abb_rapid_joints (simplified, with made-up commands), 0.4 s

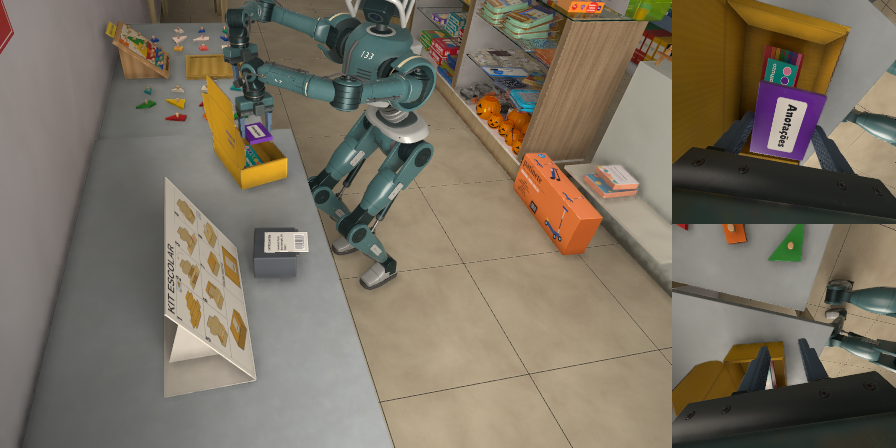R joints 105 49 -89 99 -73 94 -46, 459 -199 190, -1 14 -99, -99 -14 -1, 40. L joints 101 14 -97 73 101 -89 -33, 526 40 132, 1 0 -100, -100 2 -1, 78. Torso joints 287. Base. Camera 1089 1357 972, -43 -62 -65, -85 52 7
T_ROB_R: MoveAbsJ [105.1,48.5,-89.4,99.3,-72.8,93.9,-45.7], v10, fine, tool0;
T_ROB_R: g_MoveTo 40.0;
T_ROB_L: MoveAbsJ [101.1,14.2,-96.6,73.2,101.0,-89.3,-32.7], v10, fine, tool0;
T_ROB_L: g_MoveTo 78.1;
Set_torso [287.3];
Set_base [0.0,0.0,0.0];

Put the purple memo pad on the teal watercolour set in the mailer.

T_ROB_L: MoveAbsJ [100.7,12.4,-96.2,71.6,100.8,-89.3,-32.5], v30, fine, tool0;
T_ROB_L: g_MoveTo 75.4;
Set_base [0.0,0.2,0.0];
